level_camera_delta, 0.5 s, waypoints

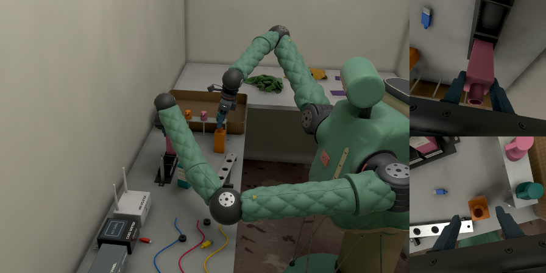R 76 794 1514, -21 98 5, 22 0 98, 63. L -142 826 1457, 5 90 43, -99 -1 14, 41. Camera 948, 0 50 87, 100 0 0

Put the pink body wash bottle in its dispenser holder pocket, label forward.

R499501500500500500501 L499523499499500499495
